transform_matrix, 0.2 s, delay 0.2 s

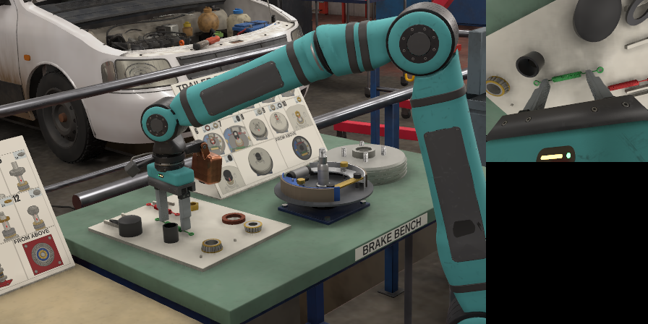R 690 146 829, 0 0 -100, 95 -31 0, 70. Camera -313 1446 1466, 51 -81 -30, -85 -52 -5
matrix: 0.311 0.950 -0.005 0.690 0.950 -0.311 -0.003 0.146 -0.004 -0.004 -1.000 0.829; gripper: 0.070

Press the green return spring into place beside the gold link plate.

matrix: 0.311 0.950 -0.004 0.691 0.950 -0.311 0.001 0.146 0.000 -0.004 -1.000 0.826; gripper: 0.045
